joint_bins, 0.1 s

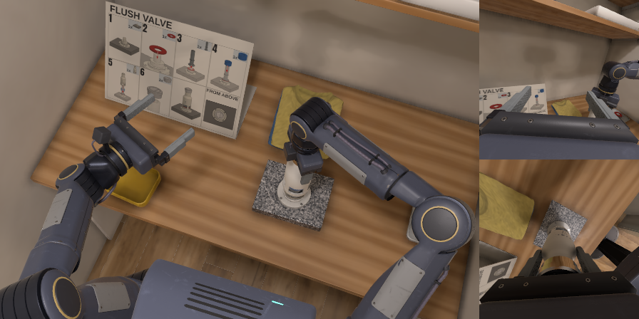R joints 1 54 52 83 -55 83 -62, 480 0 209, 0 0 -100, -83 -55 0, 67. L joints 33 -19 -4 134 90 56 51, 398 277 413, 91 -41 -7, -41 -91 2, 110. Torso joints 536. Camera -38 -40 1310, 40 15 -91, 34 -94 -1

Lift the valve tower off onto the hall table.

127 124 132 123 131 136 138 134 128 128 128 128 128 128 128 255 128
